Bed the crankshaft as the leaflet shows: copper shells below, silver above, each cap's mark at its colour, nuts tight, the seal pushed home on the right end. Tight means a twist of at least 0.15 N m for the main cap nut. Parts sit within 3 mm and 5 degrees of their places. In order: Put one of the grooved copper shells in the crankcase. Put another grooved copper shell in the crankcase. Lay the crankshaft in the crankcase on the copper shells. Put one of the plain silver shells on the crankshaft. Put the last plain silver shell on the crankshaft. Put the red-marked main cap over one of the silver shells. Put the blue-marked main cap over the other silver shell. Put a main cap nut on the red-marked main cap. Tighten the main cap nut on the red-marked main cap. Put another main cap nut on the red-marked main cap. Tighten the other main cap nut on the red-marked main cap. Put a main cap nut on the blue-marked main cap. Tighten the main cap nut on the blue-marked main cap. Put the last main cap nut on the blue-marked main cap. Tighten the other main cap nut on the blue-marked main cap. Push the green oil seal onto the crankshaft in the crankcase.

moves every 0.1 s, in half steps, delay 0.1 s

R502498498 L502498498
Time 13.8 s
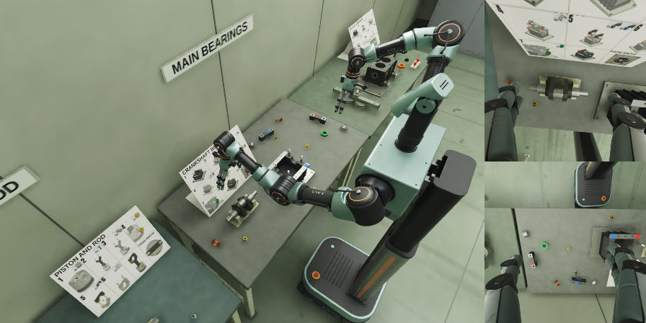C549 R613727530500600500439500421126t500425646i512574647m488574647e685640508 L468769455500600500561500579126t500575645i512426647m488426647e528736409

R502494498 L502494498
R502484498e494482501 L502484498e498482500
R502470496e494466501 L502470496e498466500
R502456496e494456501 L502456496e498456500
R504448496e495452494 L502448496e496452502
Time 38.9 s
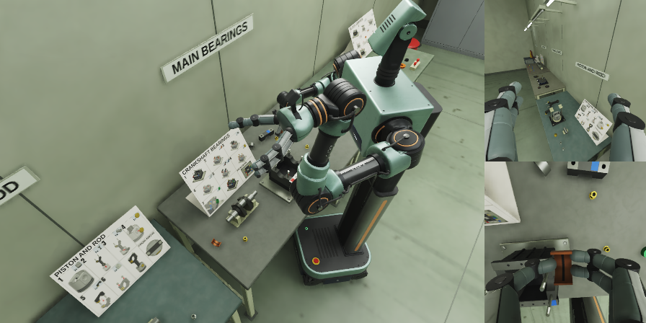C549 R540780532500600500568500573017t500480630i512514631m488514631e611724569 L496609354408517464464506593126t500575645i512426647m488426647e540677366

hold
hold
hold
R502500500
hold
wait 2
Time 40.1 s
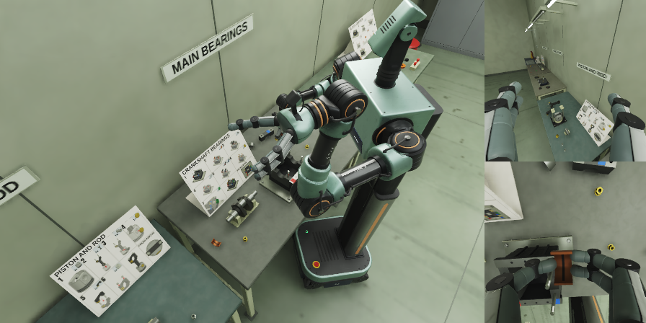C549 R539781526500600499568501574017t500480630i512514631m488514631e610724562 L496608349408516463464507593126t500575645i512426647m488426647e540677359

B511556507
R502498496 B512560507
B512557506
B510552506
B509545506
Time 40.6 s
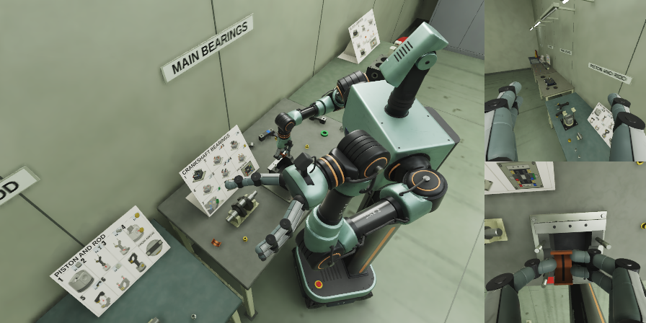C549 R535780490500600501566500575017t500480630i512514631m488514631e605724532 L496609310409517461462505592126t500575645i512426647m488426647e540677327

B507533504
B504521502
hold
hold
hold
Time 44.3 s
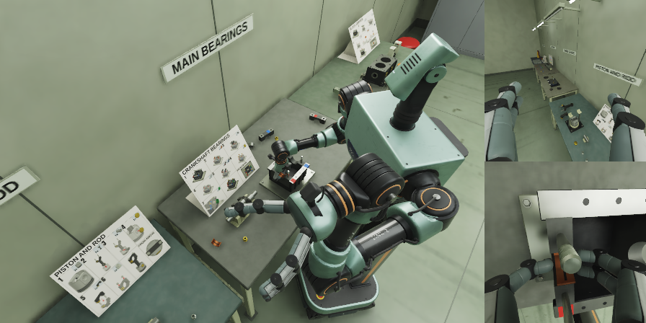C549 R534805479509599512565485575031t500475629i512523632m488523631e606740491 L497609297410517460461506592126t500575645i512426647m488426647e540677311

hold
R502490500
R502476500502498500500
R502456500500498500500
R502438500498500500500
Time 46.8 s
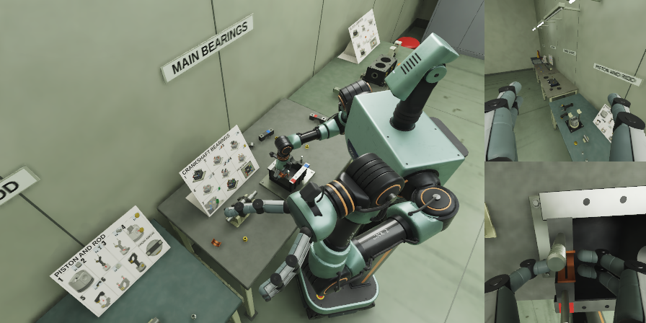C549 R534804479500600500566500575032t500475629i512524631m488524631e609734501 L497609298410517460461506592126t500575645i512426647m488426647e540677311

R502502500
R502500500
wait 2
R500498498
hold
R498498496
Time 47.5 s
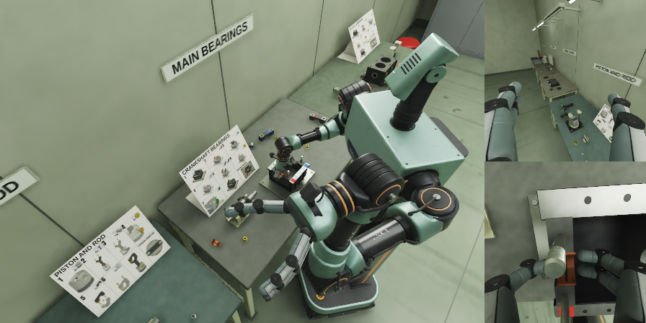C549 R534805479500600500566500575032t500475629i512524631m488524631e609735500 L497609298410517460461506592126t500575645i512426647m488426647e540677311

R498498496
R498500496
R500500496498500500500
R500498498
hold
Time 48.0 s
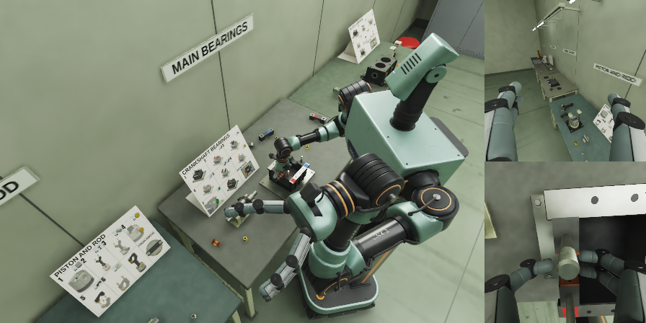C549 R533805477500600500566500575032t500475629i512524631m488524631e609736499 L497609297410517460461506592126t500575645i512426647m488426647e540677311

R502496502
R504494502
R506488503
R506476503500498500500
R504452502
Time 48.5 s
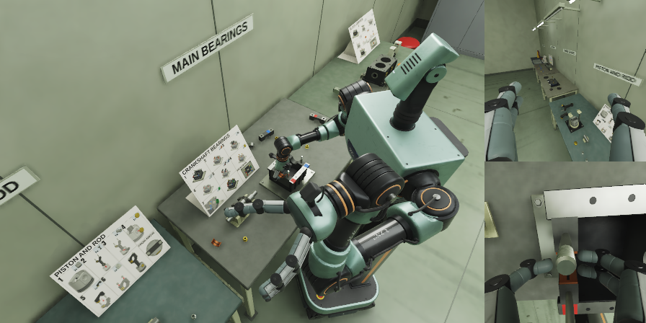C549 R533804478500600500566500575032t500475629i512524631m488524631e609735500 L497609297410517460461506592126t500575645i512426647m488426647e540677311

R502432502
R502418502
R502414500
R502428500502498500500
R502448500
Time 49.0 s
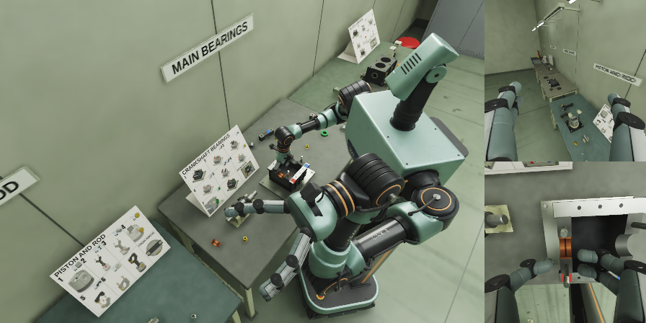C549 R533786478500600500565500576032t500475629i512524631m488524631e605727513 L497609298410517460461506592126t500575645i512426647m488426647e540677311

R502468500
hold
hold
hold
R502498500498476500500t500498500i500502500m500502500
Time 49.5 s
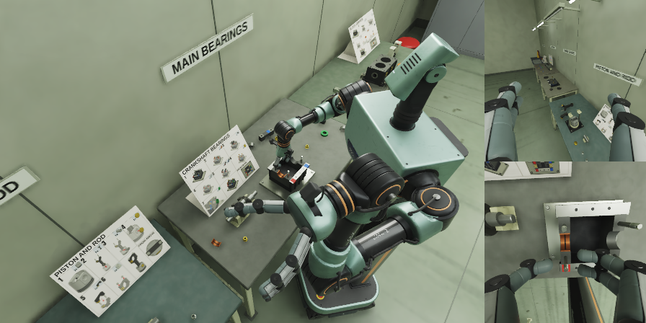C549 R533779478500600501565500576032t500475629i512524631m488524631e602722519 L497609297410517460461506592126t500575645i512426647m488426647e540677311

R502498500498456500500
R502500502500466500500
hold
R502498500
hold
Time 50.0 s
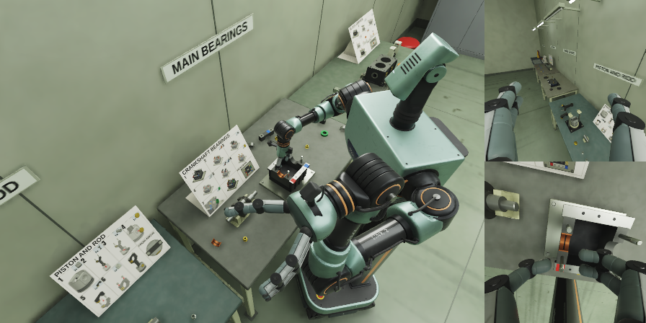C549 R533779478500600500547500588036t500473629i512526631m488526631e602722519 L497609298410517460461506592126t500575645i512426647m488426647e540677311

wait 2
B502502500
B509507500
R502498498 B520515500
B530523500
B537530500
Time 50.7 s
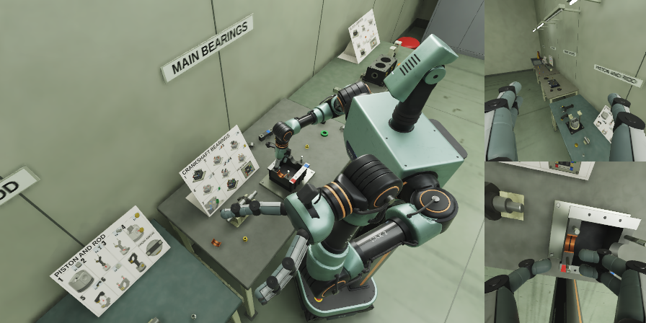C549 R530779475500600499547501588036t500473629i512526631m488526631e598722515 L494607295410516460461506592126t500575645i512426647m488426647e537677307

B543534500
B548538500
B549539500
B549539500
B546536500
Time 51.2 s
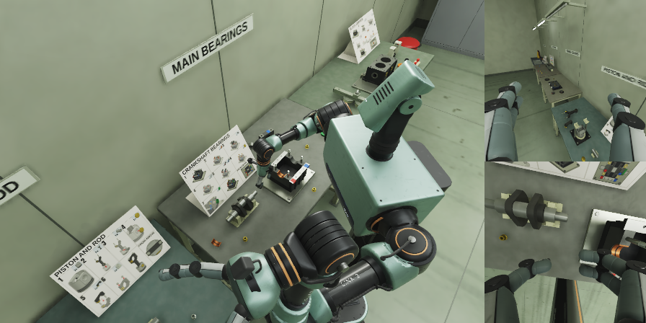C549 R506779450500600500547500588036t500473629i512526631m488526631e578722493 L470609269410517460461506592126t500575645i512426647m488426647e516677285

B541532500
B535527500
B527521500
B516513500
B507505500
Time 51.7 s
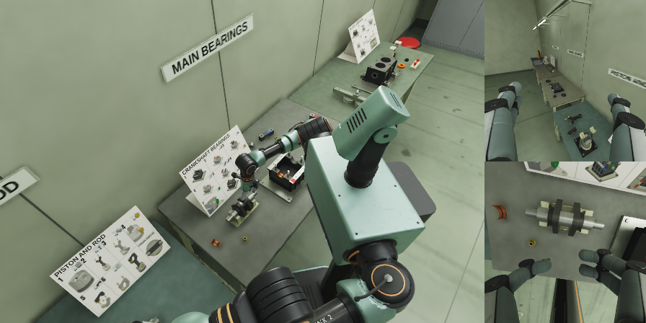C549 R490779431500600500547499588036t500473629i512526631m488526631e560722474 L453610250410517460461505592126t500575645i512426647m488426647e498676266

hold
hold
hold
hold
hold
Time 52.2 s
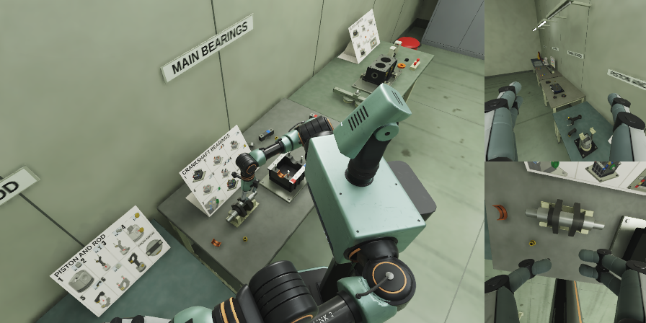C549 R490779433500600500547500588036t500473629i512526631m488526631e558722473 L454608252410516460461506592126t500575645i512426647m488426647e496676264

R499498494500500500500
hold
hold
hold
R487510489
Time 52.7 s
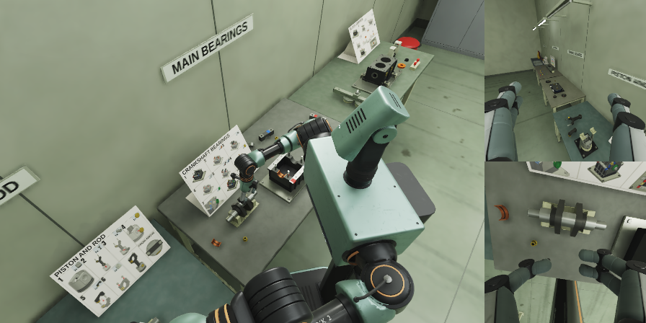C549 R490779431500600500547500588036t500473629i512526631m488526631e558722473 L453609251410517460461506592126t500575645i512426647m488426647e496677264

R467522473
R449534455
R438542444 L499502494
R436546440
R436546442
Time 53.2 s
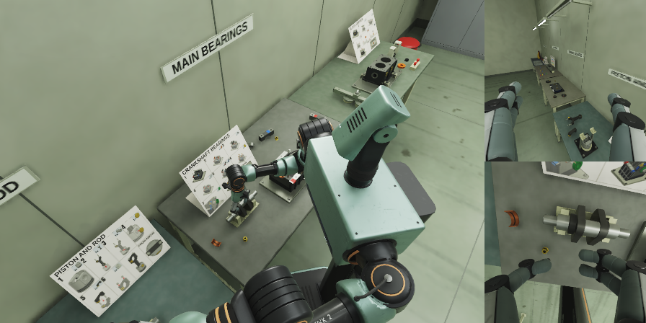C549 R478788422501600499547501588036t500473629i512526631m488526631e554739448 L453609251410517460461506592126t500575645i512426647m488426647e496677264

R436546444
R436548444
R436548444
R434546444
R439542450
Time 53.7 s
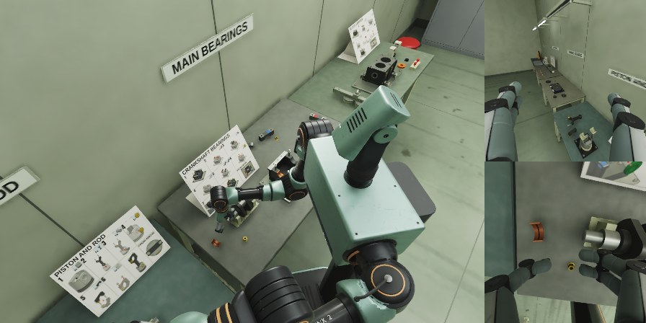C549 R460801406501600500547500588036t500473629i512526631m488526631e540746420 L453609251410517460461506592126t500575645i512426647m488426647e496677264

R445538453
R458530462
R469522473
R485510485
hold
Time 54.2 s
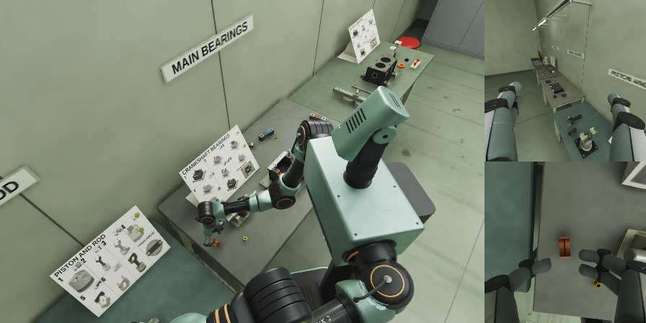C549 R447810395501600500547500588036t500473629i512526631m488526631e526742409 L453609251410517460461506592126t500575645i512426647m488426647e496677264

hold
hold
hold
hold
R500500502
R500498504
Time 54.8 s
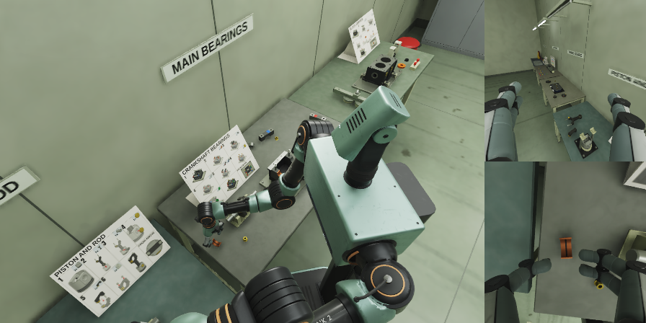C549 R447810395500600500547500588036t500473629i512526631m488526631e525742408 L453609251410517460461506592126t500575645i512426647m488426647e496677264

hold
R502498502
hold
hold
R504520500504500500500
R506544499508498497500
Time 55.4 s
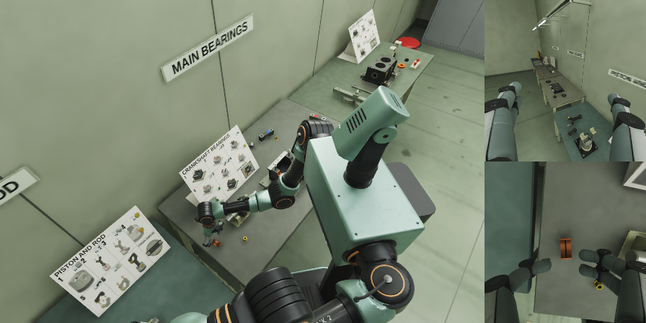C549 R447811396500600500547500588036t500473629i512526631m488526631e525742409 L453609251410517460461506592126t500575645i512426647m488426647e496677264

R506554499506498497500
R506556501504498498500
R506548501
R504536502502500500500
R502524502
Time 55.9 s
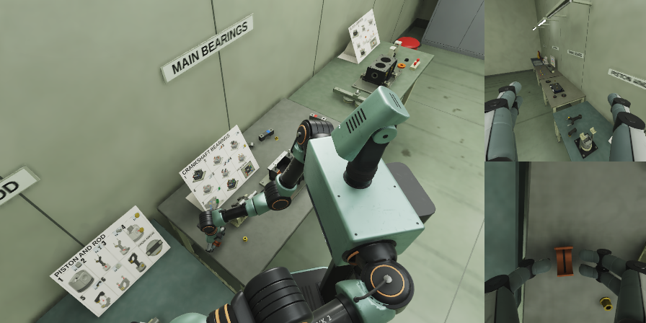C549 R448825396503600504546495589036t500473629i512526631m488526631e521740407 L453609251410517460461506592126t500575645i512426647m488426647e496677264

R502516500
R502508500
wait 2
Rt500500501
Rt500505501i500495500m500496500
Rt500506501m500495500
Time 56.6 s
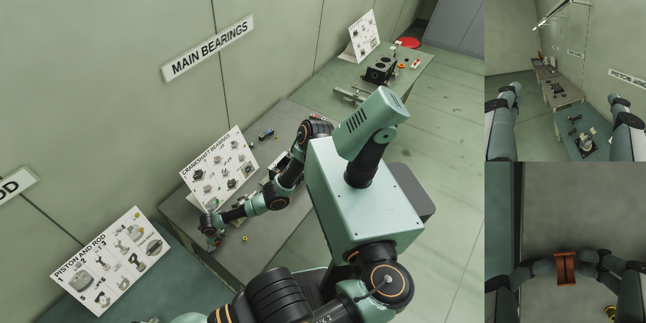C549 R448828396502600505546495589036t500473629i512526631m488526631e519740406 L453609251410517460461506592126t500575645i512426647m488426647e496677264

Rt500504500i500494500m500495500
Rt500502500i500494500m500495500
Rt500501500i500494500m500495500
Rt500502500i500494500m500495500
Rt500503501i500494500m500495500
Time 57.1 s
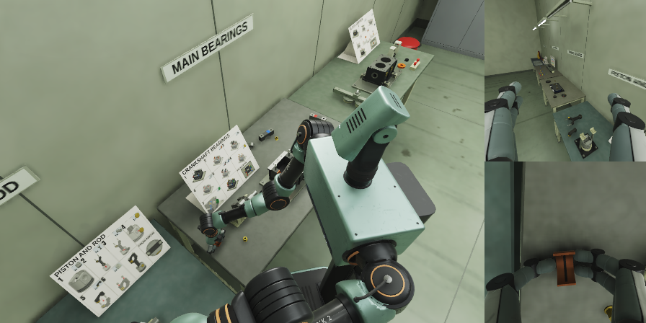C549 R448828396502600505546494589022t500479629i512518631m488519631e519740406 L453609251410517460461506592126t500575645i512426647m488426647e496677264

Rt500499500i500499499m500495499
R502502502t500502499i500498498m500498499
Rt500505497i500496497m500497498
R502502502t500508496i500494497m500496497
hold
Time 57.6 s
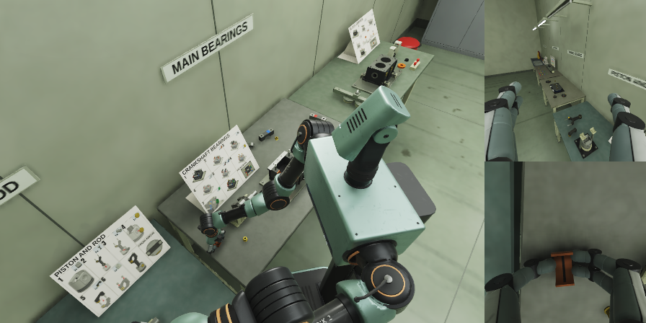C549 R448828396502600505546495589019t500479629i512515630m488516631e519740406 L453609251410517460461506592126t500575645i512426647m488426647e496677264

R502504502t500508497i500493498m500494498
hold
hold
hold
hold
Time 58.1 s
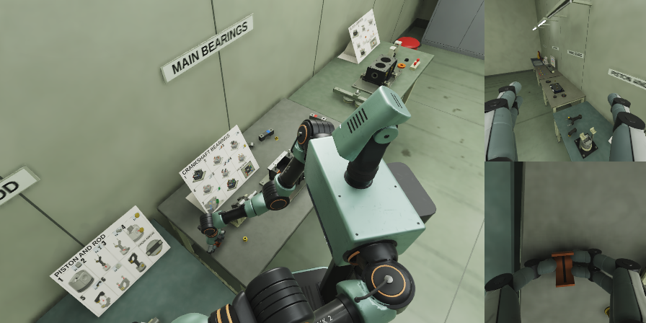C549 R448828395502600505546495589018t500480629i512515631m488515630e519740406 L453609251410517460461506592126t500575645i512426647m488426647e496677264

hold
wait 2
R502494502500500500500
R502486504
R503468506
R503446512t500509494m500496498
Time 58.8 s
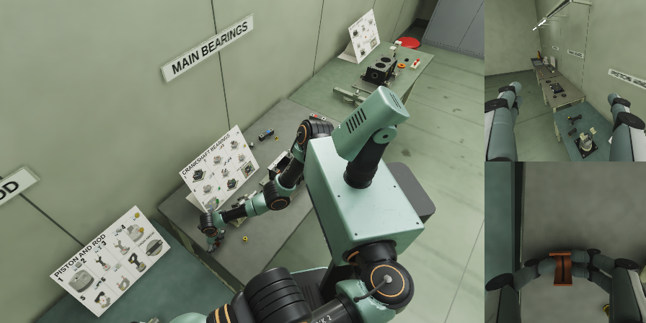C549 R448827396502600505546495589018t500479630i512514631m488514630e520740407 L453609251410517460461506592126t500575645i512426647m488426647e496677264

R507428531500496500500 L506496501
R511422555500492500500
R513420571498490500500
R513426575498490500500
R512432579498492500500
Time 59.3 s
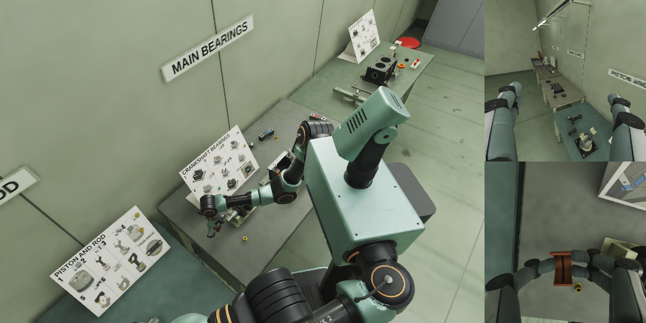C549 R450807408501600504541496591018t500479630i512514631m488514630e528743415 L453609250410517460461506592126t500575645i512426647m488426647e496677264

R512438583498492500500
R515444591498492500500
R515450593498492500500
R517452595498492498500
R517454595498490498500m500497499
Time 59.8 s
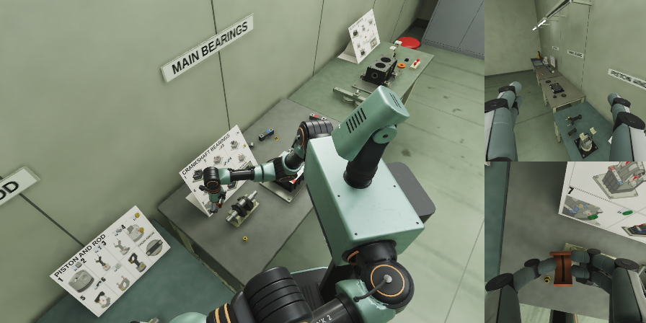C549 R453792432500600503533498594018t500479630i512514631m488514630e532740439 L453609251410517460461506592126t500575645i512426647m488426647e496677264

R515454593498490500500
R515454593498492500500
R515452593498492500500
R517452593498492500500
R516456587498492500500
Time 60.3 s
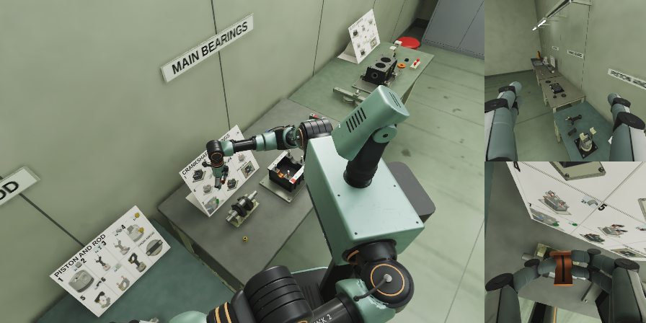C549 R457780458500600501525499597018t500479630i512514631m488514630e535724469 L453609251410517460461506592126t500575645i512426647m488426647e496677264

R516460579500492500500
R512466563500494500500
R508474545498496500500
R506484524
hold
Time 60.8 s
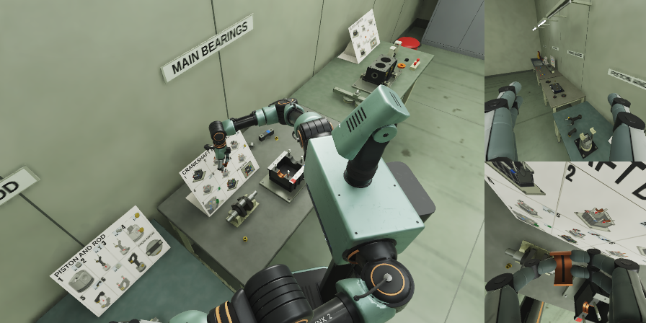C549 R460771475500600500520500598018t500479630i512514631m488514630e538700486 L453609251410517460461506592126t500575645i512426647m488426647e496677264

hold
hold
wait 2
R506496497
hold
R506496497
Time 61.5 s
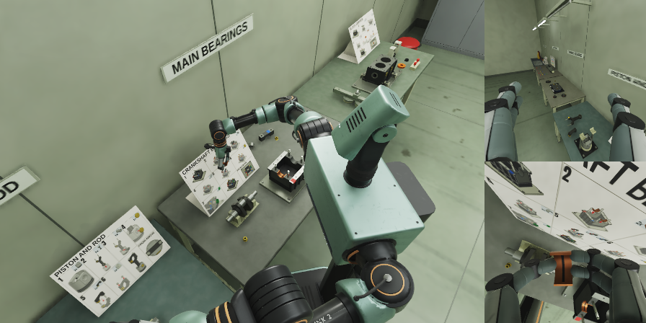C549 R460771475500600500520500598018t500479630i512514631m488514630e538698487 L453609251410517460461506592126t500575645i512426647m488426647e496677264

Rt500510494m500497500
hold
hold
B499501497
B496503487
